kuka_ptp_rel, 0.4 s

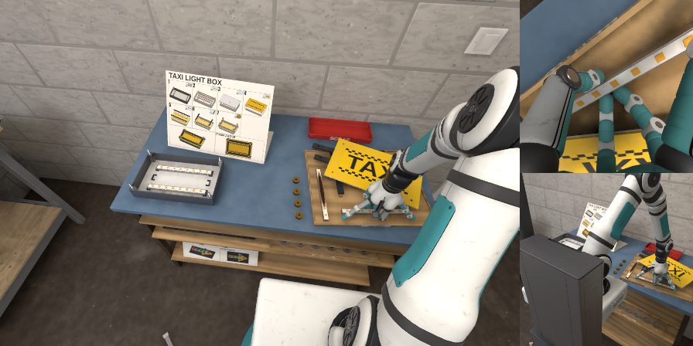R joints 18 31 120 0 29 -25, 487 -135 22, 1 -1 -100, 99 13 0, 18, tips 0 -18 148, 112 -36 129, 10 13 148, -10 13 148, -113 -37 129. Torso joints 718. Base. Head 8 53. Camera 14 197 796, 59 8 -80, 14 -99 0

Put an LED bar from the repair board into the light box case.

PTP_REL {A1 -0.01, A2 -0.56, A3 0.10, A4 0.00, A5 0.45, A6 0.01}
GRIP(0.1)
SET_thumb({thumb_x 0.0, thumb_y 17.0, thumb_z -11.1})
SET_index({index_x -8.3, index_y 2.5, index_z 6.4})
SET_middle({middle_x -7.1, middle_y -10.4, middle_z -8.7})
SET_ring({ring_x 8.2, ring_y -10.9, ring_z -8.7})
SET_little({little_x 8.6, little_y 3.2, little_z 7.6})
